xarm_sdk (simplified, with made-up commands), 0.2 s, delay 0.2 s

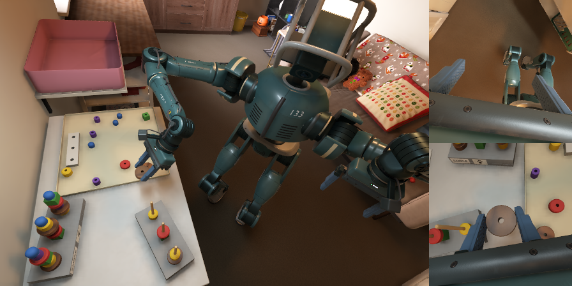R 530 -245 158, 59 -26 -77, -39 -92 1, 46. L 300 292 320, 0 0 -100, 0 -100 0, 110. Base. Camera 753 79 778, -60 -27 -76, -57 80 17
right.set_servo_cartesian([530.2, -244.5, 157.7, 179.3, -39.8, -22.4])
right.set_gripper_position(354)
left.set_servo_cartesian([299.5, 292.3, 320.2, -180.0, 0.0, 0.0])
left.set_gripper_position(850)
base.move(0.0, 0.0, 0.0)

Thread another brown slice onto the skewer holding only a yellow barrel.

right.set_servo_cartesian([543.0, -155.1, 174.7, 179.8, -39.8, -19.1])
right.set_gripper_position(281)
left.set_servo_cartesian([299.6, 292.7, 320.0, -180.0, 0.0, 0.0])
base.move(-0.1, 0.1, 0.0)
